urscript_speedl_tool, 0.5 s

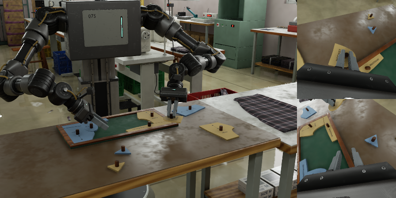R -178 493 1227, 73 67 16, 22 0 -98, 32. L 90 484 1315, -15 67 -73, -98 1 21, 12. Camera 563, 0 30 95, 100 1 0

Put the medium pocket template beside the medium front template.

speedl(in_tool([0.033, 0.179, 0.060, 0.04, 0.03, -0.03]), a=5) # right
rq_move(181) # right
speedl(in_tool([-0.034, 0.123, -0.038, -0.53, 0.00, 0.47]), a=5) # left
rq_move(255) # left
